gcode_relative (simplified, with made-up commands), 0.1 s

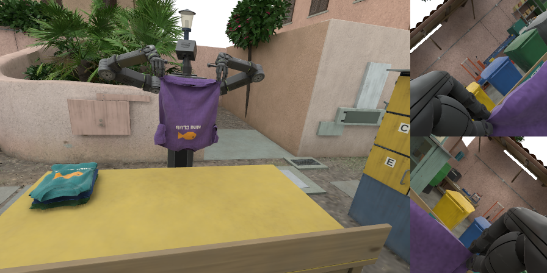R 413 -162 1277, 45 12 -88, 85 23 47, 0, tips 12 33 104, 19 43 106, 2 41 105, -11 38 102, -23 40 92. L 410 143 1276, 46 -12 -88, -85 22 -47, 0, tips 13 -30 105, 19 -42 105, 7 -42 106, -11 -38 102, -23 -40 92. Base. Camera 1503 -170 1329, -92 22 -32, 21 98 7

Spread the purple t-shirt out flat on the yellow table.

G4 P0
